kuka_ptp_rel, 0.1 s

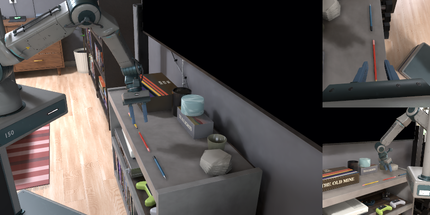R joints -28 56 34 102 -73 63 -28, 450 327 771, 37 -36 -86, -71 -71 0, 41. Torso joints 490. Camera 1038 -642 1342, -41 81 -41, 89 45 0

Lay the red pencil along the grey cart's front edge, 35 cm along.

PTP_REL {A1 -0.29, A2 -0.75, A3 0.47, A4 0.15, A5 0.84, A6 0.56, A7 -0.18}
GRIP(59.9)
